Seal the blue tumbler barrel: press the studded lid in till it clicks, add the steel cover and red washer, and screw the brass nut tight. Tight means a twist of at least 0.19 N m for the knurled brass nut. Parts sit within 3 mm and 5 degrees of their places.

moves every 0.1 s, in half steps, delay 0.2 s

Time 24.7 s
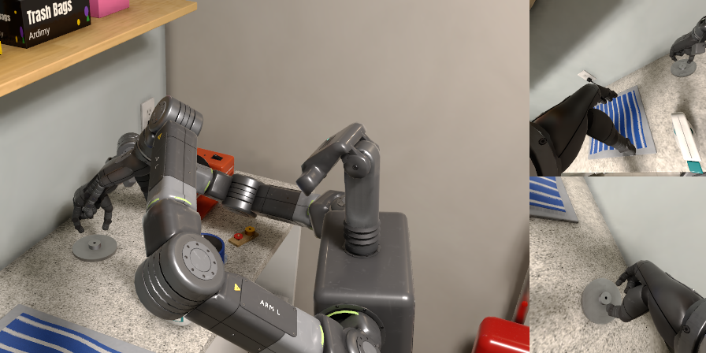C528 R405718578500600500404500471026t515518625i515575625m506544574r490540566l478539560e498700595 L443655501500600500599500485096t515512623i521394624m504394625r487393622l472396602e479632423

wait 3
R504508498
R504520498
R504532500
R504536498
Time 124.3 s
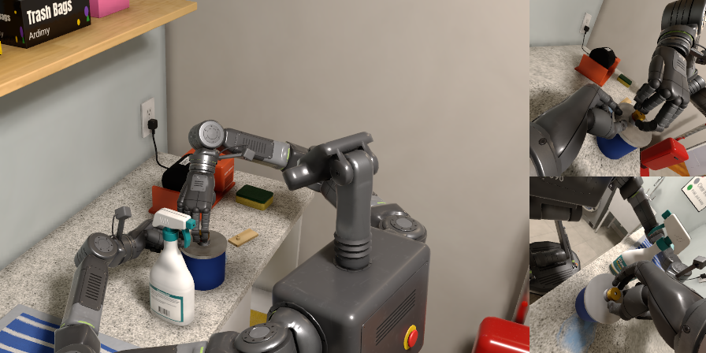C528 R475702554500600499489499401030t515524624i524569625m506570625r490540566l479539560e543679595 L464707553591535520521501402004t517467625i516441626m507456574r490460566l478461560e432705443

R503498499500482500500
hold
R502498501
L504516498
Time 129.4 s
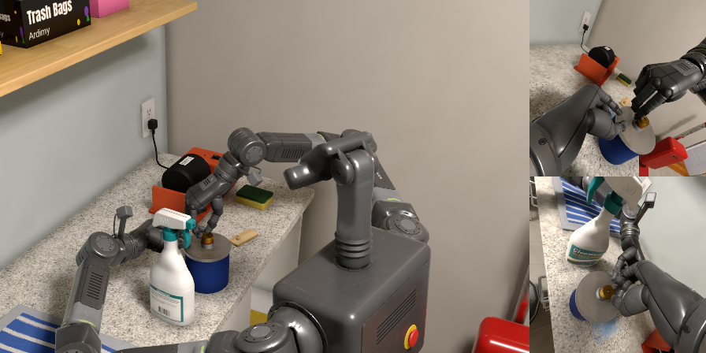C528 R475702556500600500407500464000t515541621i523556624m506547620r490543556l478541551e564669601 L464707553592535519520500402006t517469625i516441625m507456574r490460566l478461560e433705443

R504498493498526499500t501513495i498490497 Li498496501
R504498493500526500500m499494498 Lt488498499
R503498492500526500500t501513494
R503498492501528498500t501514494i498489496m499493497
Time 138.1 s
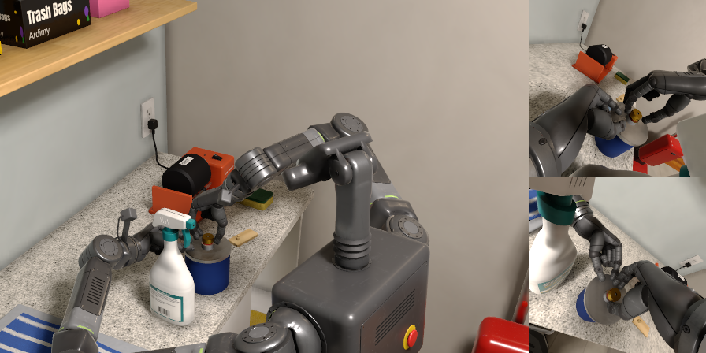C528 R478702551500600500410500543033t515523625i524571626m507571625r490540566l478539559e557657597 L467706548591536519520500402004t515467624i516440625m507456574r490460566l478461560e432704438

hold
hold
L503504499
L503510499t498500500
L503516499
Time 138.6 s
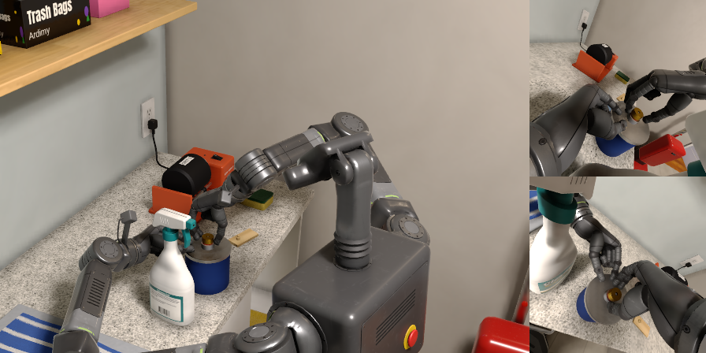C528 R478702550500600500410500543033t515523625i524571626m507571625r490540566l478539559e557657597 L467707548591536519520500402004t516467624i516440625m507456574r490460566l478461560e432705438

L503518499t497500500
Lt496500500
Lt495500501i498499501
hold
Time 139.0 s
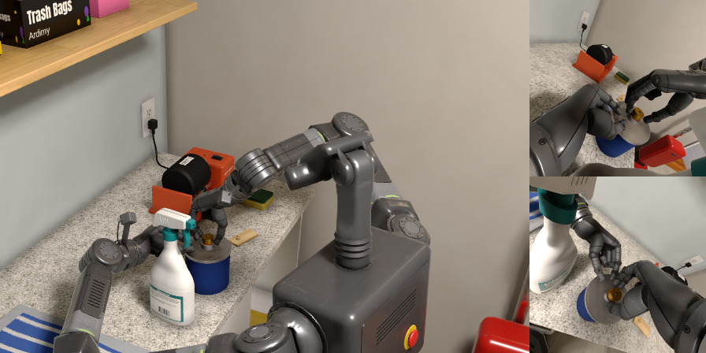C528 R478702550500600500410500543033t515523625i524571626m507571625r490540566l478539559e557657597 L467707548592535520521501402004t518467624i517440625m507456574r490460566l478461560e432705438

Lt494500500
Lt493500499i497498500
Rt500501500i500499500m499499500 L504518498
R502498501500496500500 Lt492500499i497497500
R500498500501486498500m500499500 L504518498
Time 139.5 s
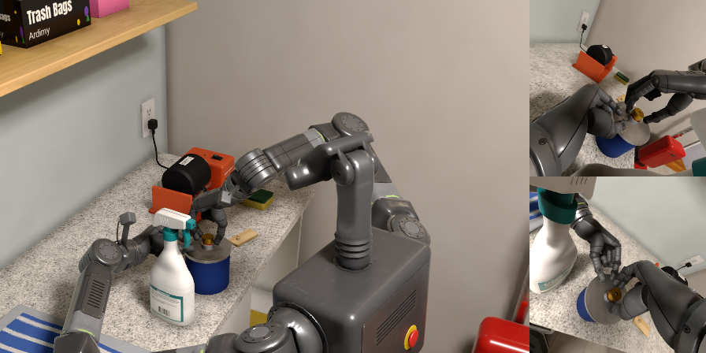C528 R478702550500600500410500543033t515523625i524571626m507571625r490540566l478539559e557657597 L467707548592535520521501402004t517467625i516441625m507456574r490460566l478461560e432706438

R501500498501452498500i500499500 L504516498t492500499
R503500499501416498500
R505498503500400500500 Lt492500499
R502496504499400502500 L503514499
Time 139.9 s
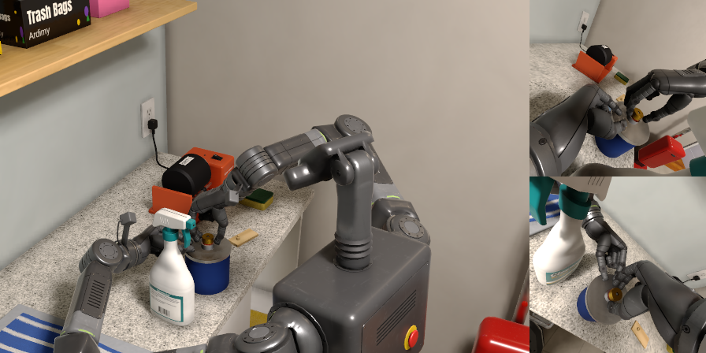C528 R478702550501600500404501530032t515524625i523570626m506570625r490540566l478539559e559659598 L467707548592535520521501402004t517466624i516440625m507456574r490460566l478461560e432706438

R499498502499402502500e506540509 Lt491500500i497497501
R500498500499402502500
R500498500499400502500
R500500500500396500500 Lt490500499
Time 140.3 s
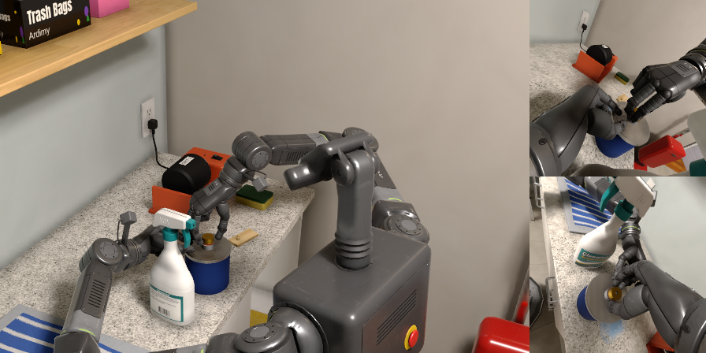C528 R479702551501600501411501454031t515524625i523569626m507570625r490540566l478539559e565668601 L467707548592535520521501402004t516467624i516441625m507456574r490460566l478461560e432705438

R500500500500392500500 Li497496500
R501498498500390500500e420514473
R501498498500392500500
R501498498500392500500
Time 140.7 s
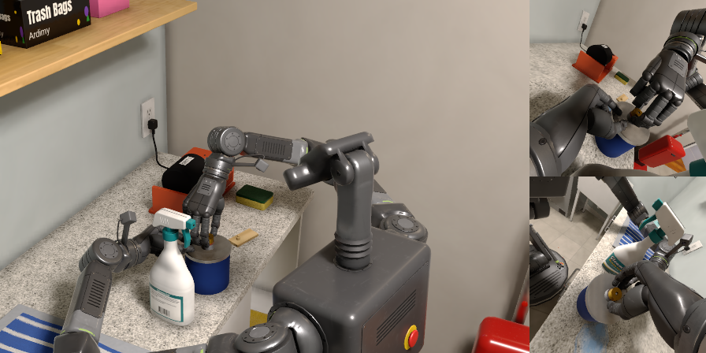C528 R479702551500600500466500406031t515524625i523569626m507570625r490540566l478539559e555676600 L467707548592535519521501402004t516466625i516440625m507456574r490460566l478461560e432705438

R500500500500418500500 Lt489500499
R500498500502460501500
R502498501502490501500
Lt489501499
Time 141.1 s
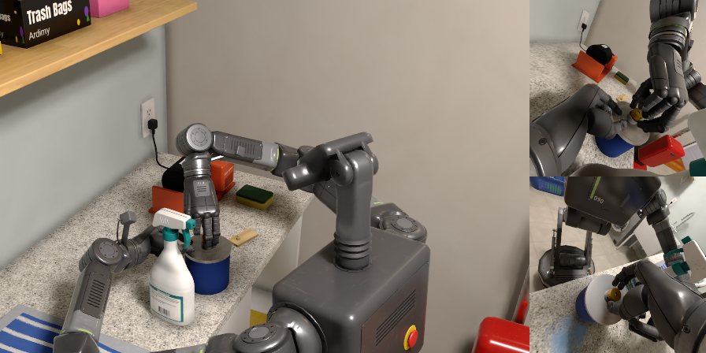C528 R478702550500600499529499404031t515524625i523569626m507570625r490540566l478539559e538677592 L467707548592535519520501402004t516466624i516440625m507456574r490460566l478461560e432705438

R502500501
Lt488501499
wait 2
R502498501t500504500i500496500m500496500 Li497496501
Rt500506500i500494500m500495500 Lt487501499
Ri500494500m500495500
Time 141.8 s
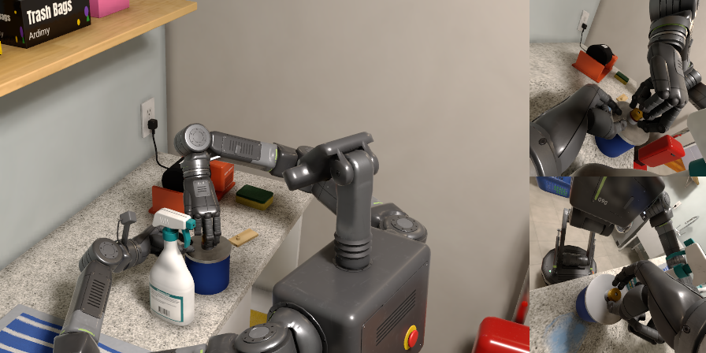C528 R479702550500600500530500405031t515524625i523569626m507570625r490540566l478539559e537677592 L467707548592535519520501402004t516466624i516440625m507456574r490460566l478461560e432705438

R500498500500502500500t500501500i500494500m500495500
R500498500500504500500i500494500m500495500
R502498501500506500500t500503499i500498499m500499499 Lt487502498
R502498501500514500500t501514497i499495498m499496498r500500498l501500499e510494507
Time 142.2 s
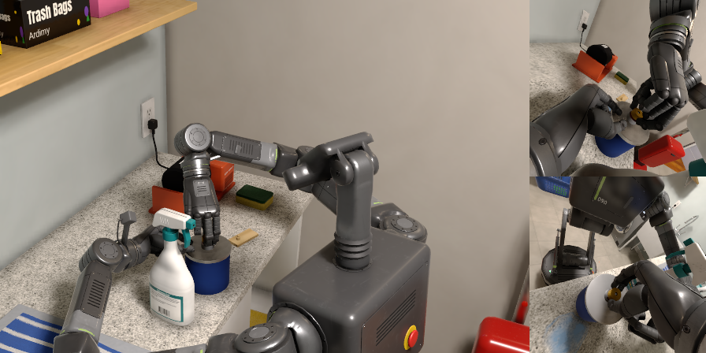C528 R478702550500600500529500404022t515527625i524563626m507564626r490540566l478539559e537677592 L467707548592535519521501402003t516466624i515440626m507456574r490460566l478461560e432705438

R502498501500522500500t502524493i498490496m499491496r500500497l501500497 Lt486502499
R502498501500526500500t503528490i498486495m499488495
R501498498500528500500r500500497l501500497 Lt486502499
R501498498500528500500t505527490i497485495m500486494r500500497 Lt486502499i498496500
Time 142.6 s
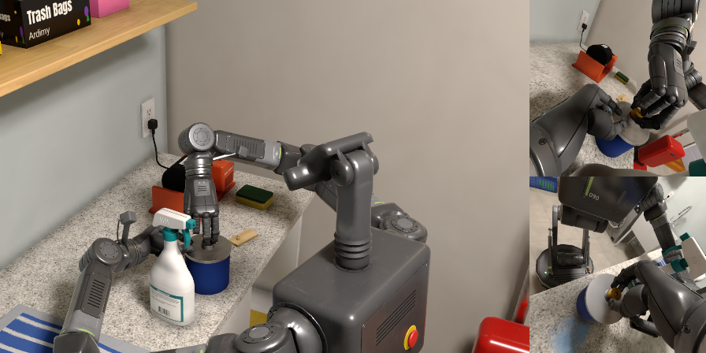C528 R479702551500600500518500402019t514530624i524562626m506563625r490540564l479539557e540677593 L467707548592535519521500402004t516466624i515440626m507456574r490460566l478461560e432705438

R501496498499528502500l501501498 L503514499
R501496498499528502500r500500497l500500498
R500498500500530500500e524492511
R498498499500530500500t510528489r500501497l500500498
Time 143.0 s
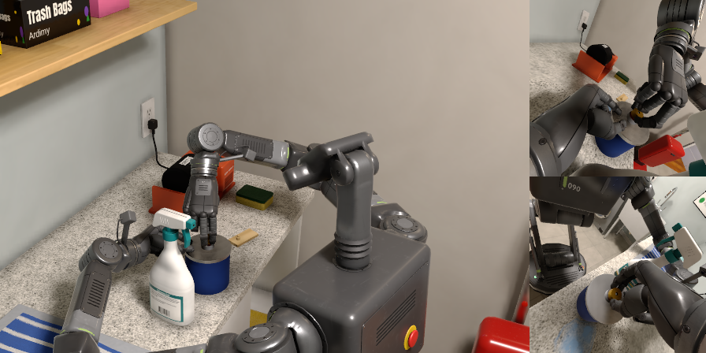C528 R479702551500600500499500400018t511530624i524561625m507564625r490540561l479540555e544677595 L467707548592535519520500402004t516466624i515439625m507456574r490460566l478461560e432705438

R498498499500528500500 Lt485503499
R497498501500522500500 L504514498
R499498502500516500500t513528489r500501498l500501499 Li498499500
R497498501501512503500
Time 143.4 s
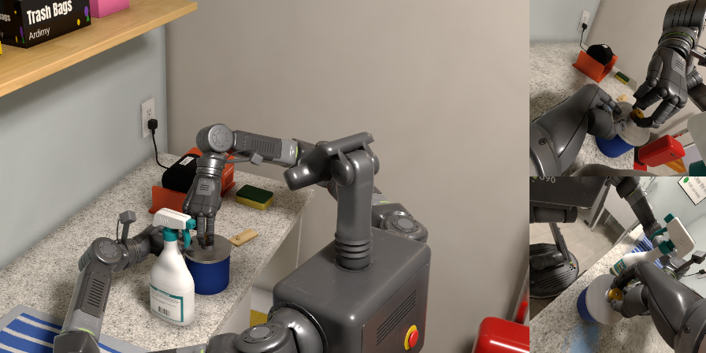C528 R479702550501600500480500402017t509530624i524560625m507564625r490541558l479540552e549676598 L467707548592535519521500402004t515466624i515437626m507456574r490460566l478461560e432705438

R497498501502510501500t514528489m498484493r500501499l500501499 Li498501500
R497498501502512501500 Lt485506500
R499498502500512500500t514528489r499501499l500501499 Li499502500
R499498502500512500500 Lt486508500i499502499
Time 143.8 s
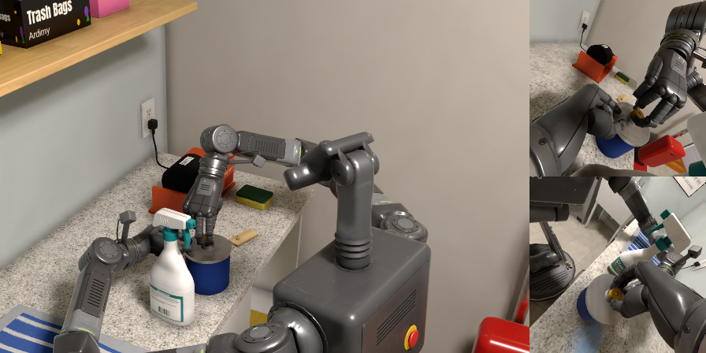C528 R479702550500600500473500404018t511530624i524561625m507564625r490542557l478541551e551676598 L467707548592535519521500402003t515464624i515437626m507456574r490460566l478461560e432705438

R499498502500510500500 Lt486509500i499503499
R497498501502510501500t514528489i497485494m499485493r500501500 Lt486510500
R496498502502512501500 Lt486512501
R496498502502512501500 Lt486513501
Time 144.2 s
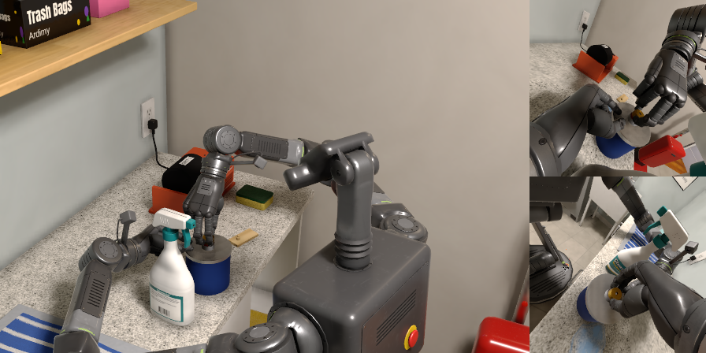C528 R479702550500600499467500406018t513530624i525561626m506564625r490542556l478542551e553676599 L467707548592535520521500402000t515462623i515439625m507456574r490460566l478461560e432705438

R499498502500512500500 Lt486514501
R499498502500518500500t510527489i495482493m500487495 Lt486514501
R499498502502526501500e520490506 Lt486515501
R498498503502530501500
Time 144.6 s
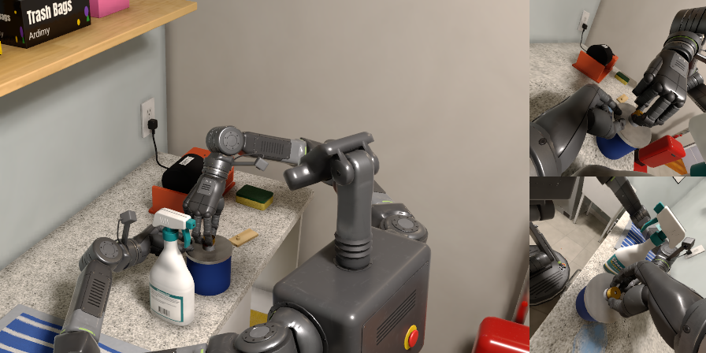C528 R479702550500600499460500408017t516530624i526563626m506562625r490543556l478542551e554676599 L467707548592535520521500402001t516464623i516440625m507456574r490460566l478461560e432705438

R498498503502530501500 Lt486514501
R500498500500494500500 Lt486514501
hold
Rt503526490i494482493
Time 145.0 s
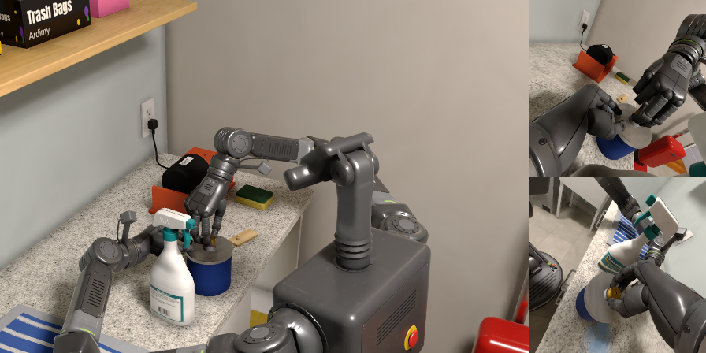C528 R479702550500600499445500416018t516530624i527562626m506563625r490543556l478542551e558675601 L467707548592535520521500402004t516466624i516440625m507456574r490460566l478461560e432705438

Rt500525490 Lt486511500
R497500501
Rt499525490i496482493 Lt486510500
R498498499500500500500 Lt486509500
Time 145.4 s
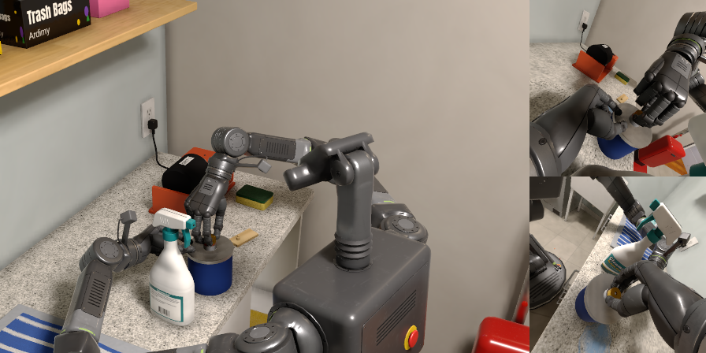C528 R480702550500600499452499412016t523531624i524562626m506562625r490543556l478542551e556675600 L467707548592535520521500402006t516469625i516440625m507456574r490460566l478461560e432705438

Rt498526491i497483494 Li499499500
Lt487508500
R497500501t497526491 Lt486507499
Lt486506499
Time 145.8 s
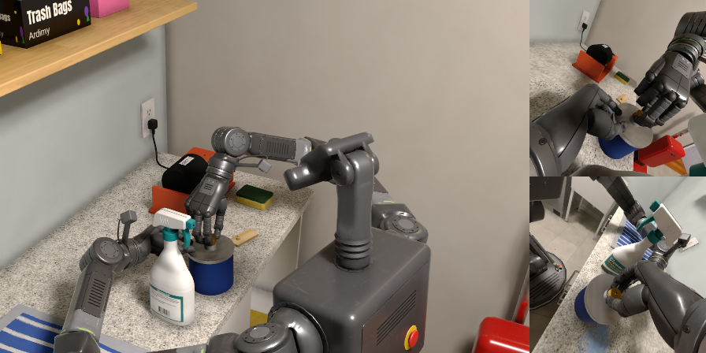C528 R480701550501600499453499412016t522530624i524561626m506562625r490543556l478542551e556675600 L467707548592535519521500402007t516470625i516441625m507456574r490460566l478461560e432705438

R497502501502498501500t498514496i498492497m500494497 Lt487505499
R494502501503496502500t501500500i500501500m500499500 Li498498501
R492504502503494502500t501499500m500501500 Lt487503500
Rt500499500i500502500m500502500 Lt487502499
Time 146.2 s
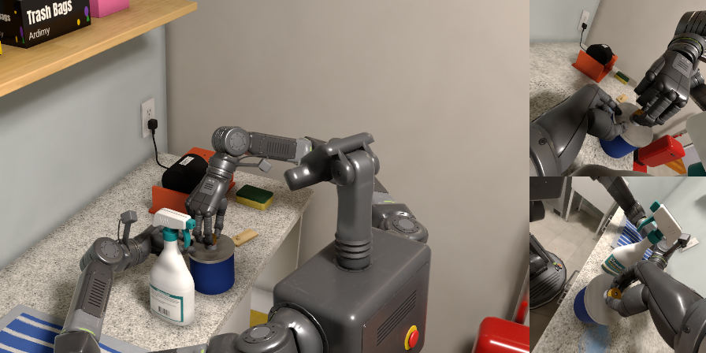C528 R480701550500600499453500412017t522530625i524561626m506562625r490543556l478542551e556675600 L468707548592535519521500402008t516471625i516440625m507456574r490460566l478461560e432705438

Rt499500499i500502500m500503500 Lt488501499
R498500499t498500499i500503500m500503500 Lt488500499
Rt495498499i500507500m500505500r500498503l500499503 Lt488499499
Rt492499500i499505500m500505500r500497504
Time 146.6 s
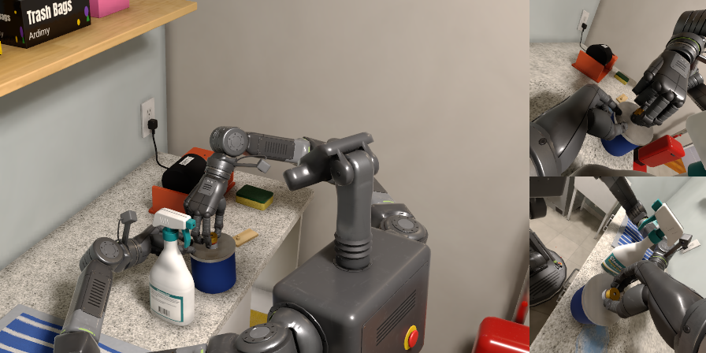C528 R479702550500600501455500411025t524524625i525564626m506564625r490543556l478542551e556675600 L467707548592535519521500402008t516471625i515440626m507456574r490460566l478461560e432705438

Rt490500500r500498507l501498506 Lt489499498i499499499
Rt491502499l501499503 Lt489498498
Rt494502499r500500504
Rt497503499l500500502 Lt491498499
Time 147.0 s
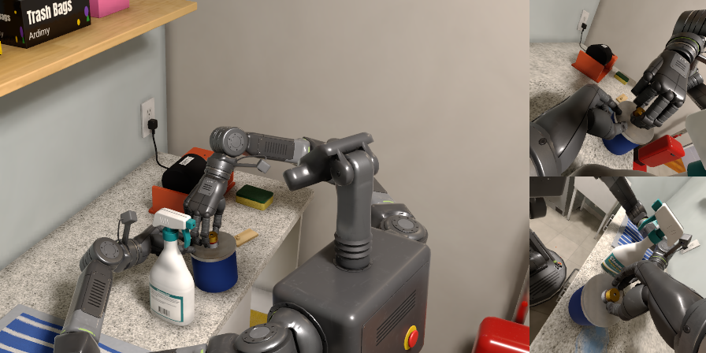C528 R479702550499600501455500411033t515521625i524569626m506570625r490540562l478540555e556675600 L468707548592535519520500402007t515469625i515439625m507456574r490460566l478461560e432705438

Rr500500502 Lt491497499
Rt501502500r500500502
Rt502502500l500500502
Rt503502500 Lt492497498
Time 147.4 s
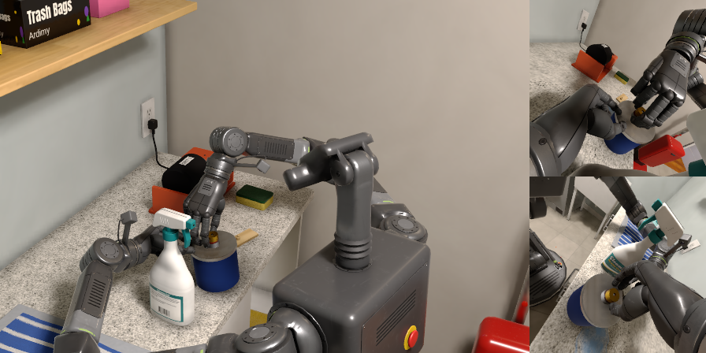C528 R479702550499600501455500411032t511523624i524569626m506570625r490540565l478540558e556675600 L468707548592535519520500402006t515468625i515439625m507456574r490460566l478461560e432705438

R506498499t503500501i500494500m500495500l501499501
R512498501498502499500t503499501 L499514497i499500501
R515498503i500493499m500495500 Lt493497499
Ri500493500m500495500
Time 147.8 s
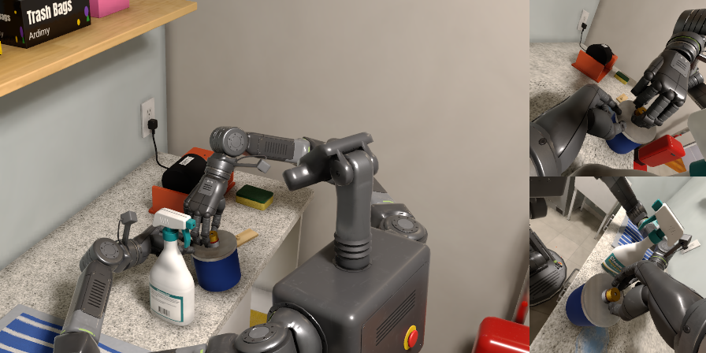C528 R479702550500600501455500411029t513523624i524567626m506567625r490540566l479539559e556675600 L468707548592535519520500402006t514468624i515439625m507456574r490460566l478461560e432706438

Ri500499500m500495500
R500500500501502498500m500495500 Li499501500
R500500500501508498500t501506499i499496499m500499499 Lt492499499
R502500501500514500500t501514497i499491498m500496497r500500498l500501499 L498512499i499501499
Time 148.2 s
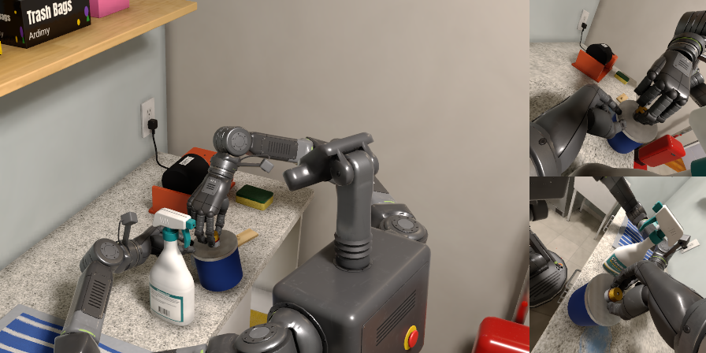C528 R481702550500600500454500411025t514522625i524563626m506562626r490540566l479539559e557676601 L468707548592535519520501402004t516466624i515439626m507456574r490460566l478461560e432706438

R502500501500518500500t502522494i498487496m500491495r500500497l500500497 L499514497t493500499i499501499
R502500501500520500500t503527491i497484494m500487494l501500497 Li499501499
R502500501500520500500r500500497l501501497
R502500501500520500500t506524492r500500497l501501498
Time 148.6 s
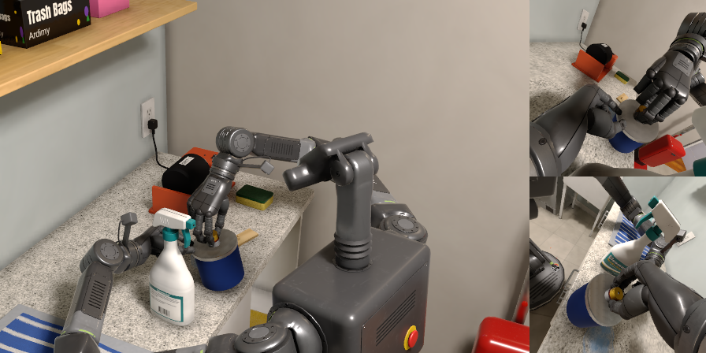C528 R481702550500600500446500416020t513527624i524561626m506562625r490540564l479539557e559675601 L468708548592535519520501402003t516465624i515439626m507456574r490460566l478461560e432706438

R502500501502520501500l500500498 L498512499t493501499
R502500501500520500500m499486494r500500497l500500498 L498514499
R502500501500520500500
R502502501500520500500t509523492i497484494r500501497l500501498e513490502 Lt493502500
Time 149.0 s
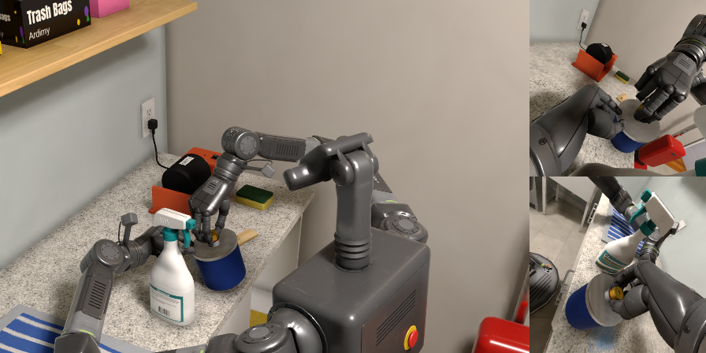C528 R481701551500600500435500424018t511529623i524561626m507562625r490540561l479540554e562674602 L468708548592535519520501402003t516465624i516440625m507456574r490460566l478461560e432706438

R502502501500520500500
R502502501500522500500t511522493m498485493r500501498l500501498
R502502501500522500500 L497512498
R502502501500522500500t512522493r500501499l500501499 L498514496t493504501
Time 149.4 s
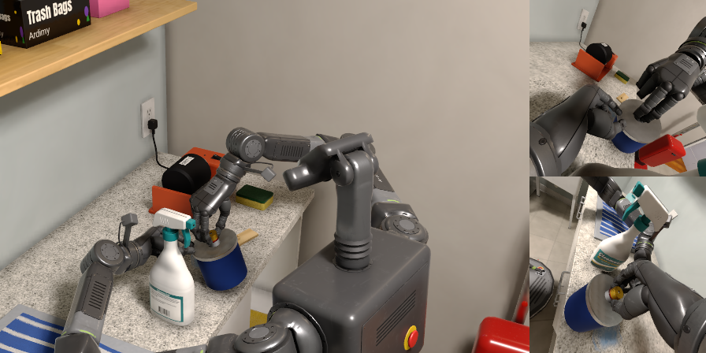C528 R481701550500600500425500434018t510530623i524561626m507563625r490541558l479541552e564673602 L468708548592535519520501402002t516465623i516440625m507456574r490460566l478461560e432706438

R502502501500520500500
R502502501502522501500t513522493i497483494m500487494r499501499
R503502502502522501500 Lt492506501i498498500
R503502502500522500500t514522492i496483493r500501499 L499512497t492507501
